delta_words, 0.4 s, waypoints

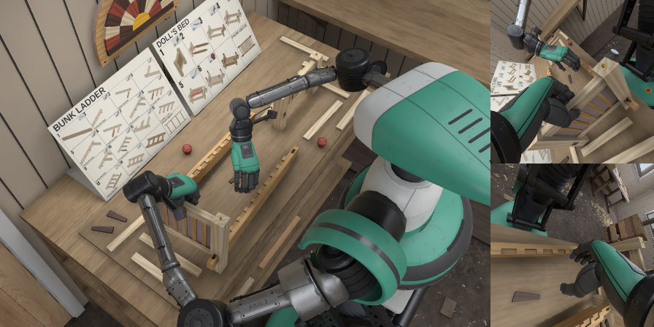R -9 1188 786, -22 98 0, 38 8 -92, 58, tips 15 10 124, 21 84 126, 4 83 126, -12 84 121, -28 86 109. L -158 1096 631, -2 100 -3, -67 -4 -74, 11, tips 16 -34 123, 21 -62 126, 3 -59 126, -12 -56 121, -27 -55 109. Base. Camera 1320, 0 82 58, 100 0 0

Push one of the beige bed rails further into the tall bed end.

R left 20 up 5 away 20 tipaway 3 cw 26 tipright 6 close 1t500500500i500501500m500499500r500500500l500499500 L down 4 tipaway 0 close 11t500470486i499516494m502511496r500504499l499501501 B500500500
